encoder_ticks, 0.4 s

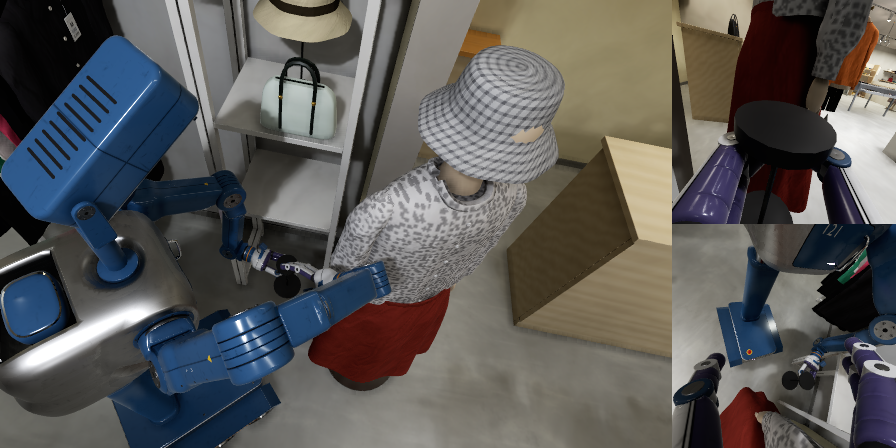R joints 163 23 107 8 -86 -84, 381 -207 1143, -48 51 -72, 28 86 42, 126, tips 0 -75 146, 12 74 147, -12 74 147. L joints 77 -2 85 -52 91 91, 513 26 749, 59 -80 -8, -79 -60 15, 0, tips 0 -2 142, 12 -1 144, -12 0 144. Torso joints 734. Camera 166 -524 2036, 39 40 -83, 81 -57 10
3902,2311,3269,2140,1070,1087,126,0,-75,146,12,74,147,-12,74,147,2921,2028,3020,1461,3087,3080,0,0,-2,142,12,-1,144,-12,0,144,734

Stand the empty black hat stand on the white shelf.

3901,2315,3277,2136,1078,1086,126,0,-75,146,12,74,147,-12,74,147,2915,2028,3013,1462,3086,3079,0,0,-24,125,12,18,133,-12,18,133,777
